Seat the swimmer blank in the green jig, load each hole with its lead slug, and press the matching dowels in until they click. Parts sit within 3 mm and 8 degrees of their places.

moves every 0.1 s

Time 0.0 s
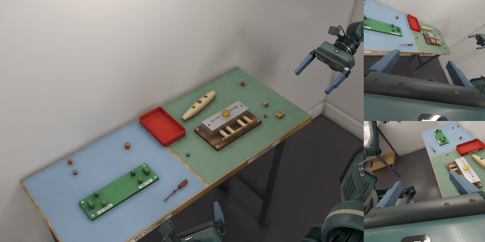C545 R599707500430550449444505583110e706708520 L507713387503538592590459514110e549750318

hold
B500501500
B501503499
B503506498
B504510496
B506513495
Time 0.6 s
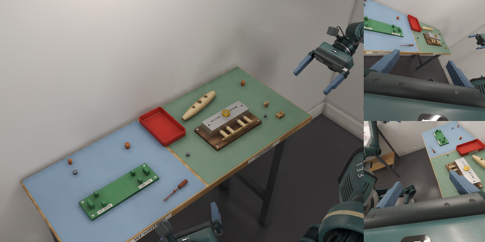C545 R598707500430550449444505583110e705708519 L505713387503538592590459514110e546750317

B507516494
B508519494
B509522493
B510525492
B511527490
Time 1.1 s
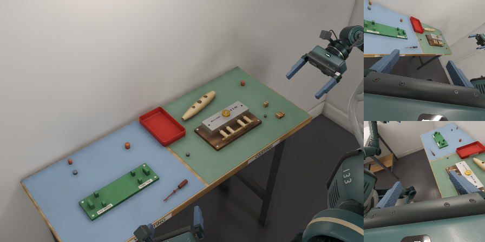C545 R590707495428550451446505584110e698708511 L494713385506538592590459512110e534750314

B512529490
B513531489
B514533488
B515535488
B516537488
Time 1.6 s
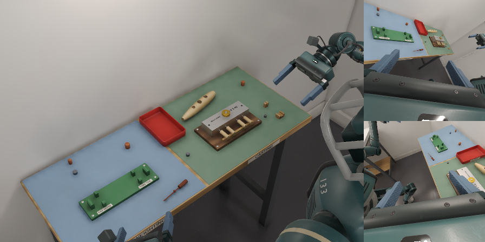C545 R578707487426550454450505587110e686708499 L477713382509538592591459508110e514750309

B516538487
B516538486
B516538486
B517539486
B517540486
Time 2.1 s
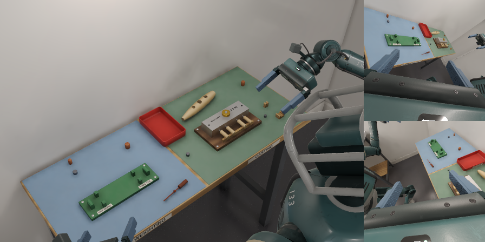C545 R564707480424550458454505589110e672708486 L459713379514538591591459504110e490750304

B517540486
B516539487
B516538487
B516538487
B515536487
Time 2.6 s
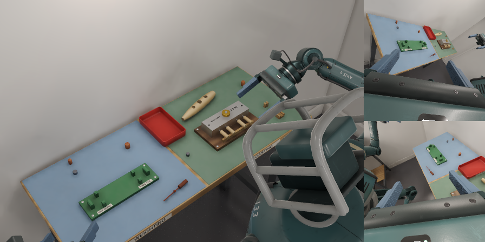C545 R547707472422550462459505591110e656708473 L436713377519538591591459498110e465750301

B514534488
B514533489
B514532489
B513530490
B511527490
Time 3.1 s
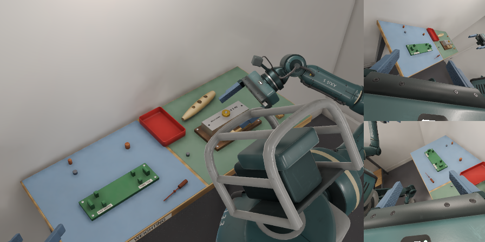C545 R534707467421550465463505593110e642708463 L420713376522538590591459495110e445750299

B510524491
B509521492
B508519494
B506516495
B505513496
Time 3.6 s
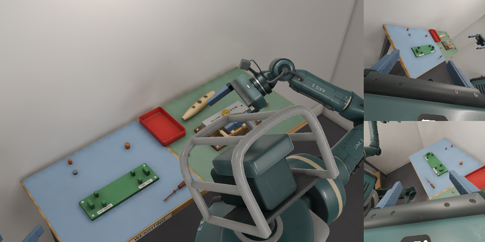C545 R524707463420550468466505594110e633708457 L407713376525538589591459492110e432750298

B504510496
B503507497
hold
hold
hold
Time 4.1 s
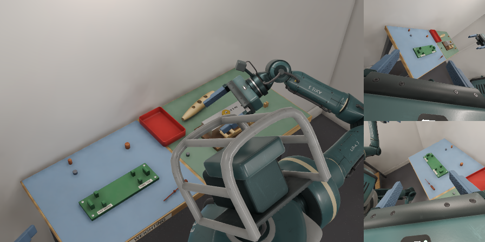C545 R522707463419550468466505594110e631708455 L404713376526538589591459491110e428750298

hold
R499500501500501500460
R499500505500503500460
R498500510500507500460
R496501517500512499464
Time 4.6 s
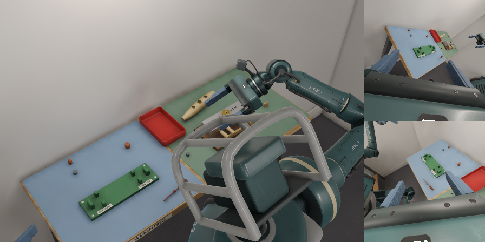C545 R522707465418550473471505596091e632708454 L404713376526538589591459491110e428750298

R495503521500515499500
R494504524500517499500
R494506525500519498500
R495507525500520499500
R496508524500519499500
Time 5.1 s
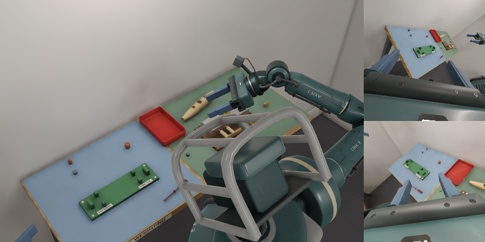C545 R519709476415552497499506600064e632707454 L404713376526538589591459491110e428750298

R496509523500519499500
R495510523500519499500
R496511522500519499500
R497512522500519499500
R498514521500519498500
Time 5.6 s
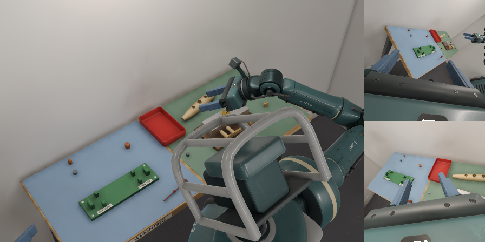C545 R517715489421554528537505593064e629711457 L404713376526538589591459491110e428750298

R498515521499519498500
R499515520499519499500
R499516519499520499500
R499517519500520499500
R499518519500519499500
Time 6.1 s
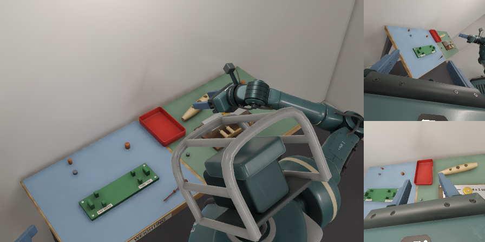C545 R516724500437556553567505574064e620720463 L404713376526538589591459491110e428750298

R500519518499519499500
R500519517499519499500
R500520517499519499500
R500520516499519499500
R500519516499519499500
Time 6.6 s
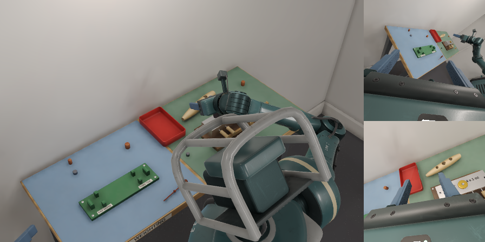C545 R516734509460559571589505546064e608730468 L404713376526538589591459491110e428750298

R500518516499519499500
R501517516499519498500
R501517516499519498500
R500517517499519499500e475501507
R499516517499519500500e478491509
